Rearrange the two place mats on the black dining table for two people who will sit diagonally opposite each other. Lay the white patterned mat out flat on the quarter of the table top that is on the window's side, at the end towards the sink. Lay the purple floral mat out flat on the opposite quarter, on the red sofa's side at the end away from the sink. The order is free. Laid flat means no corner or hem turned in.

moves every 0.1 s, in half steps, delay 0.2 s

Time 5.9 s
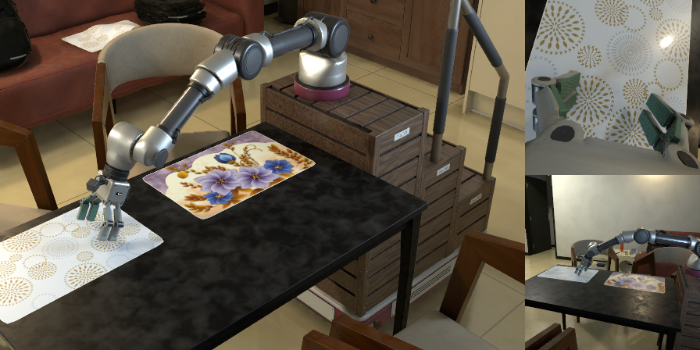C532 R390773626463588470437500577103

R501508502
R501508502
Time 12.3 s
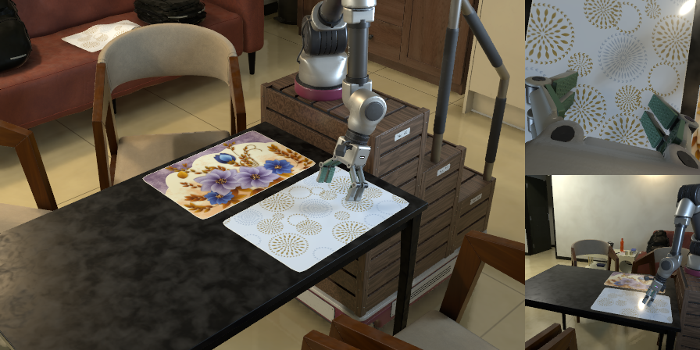C532 R546771669471593478440500580108

R399482533502510496500
R403486540503510497500
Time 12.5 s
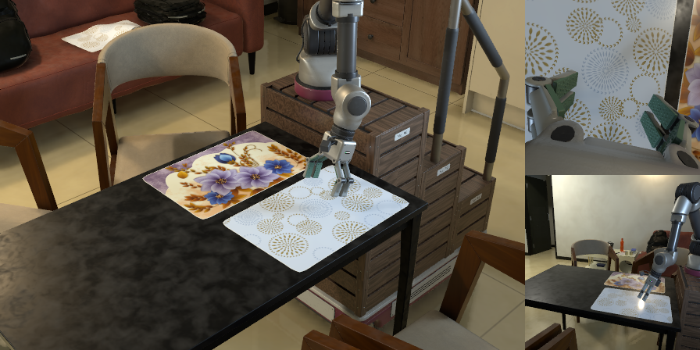C532 R536767669472594480443500582108

R407490548503510497500
R410496555502512496500
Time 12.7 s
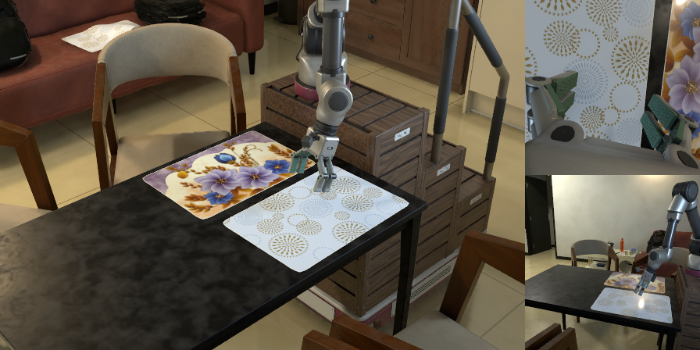C532 R525766672473595482446501584108

R411500562502512496500
R418504567505510496500
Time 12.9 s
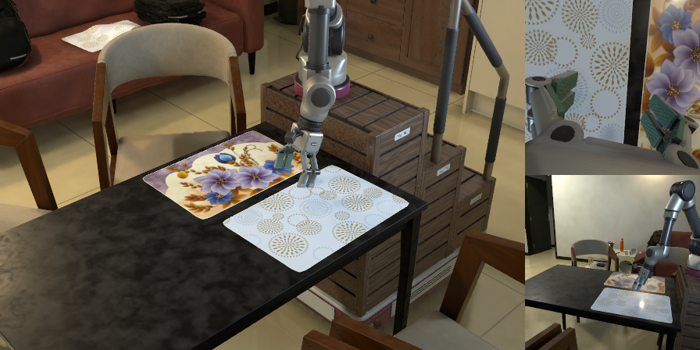C532 R515765677474595484449501586108

R422508571505510496500
R427514575503510497500
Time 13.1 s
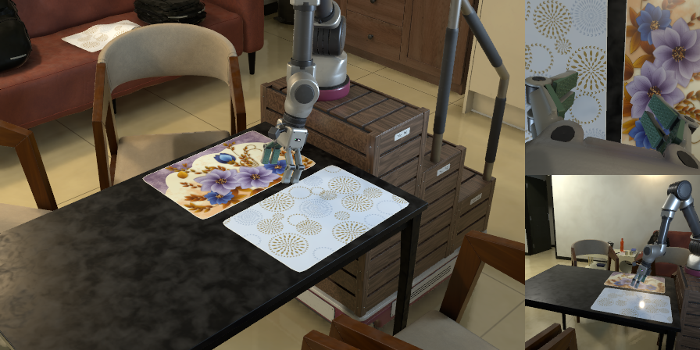C532 R505765683475596485453501588108

R432520578502510496500
R444528573
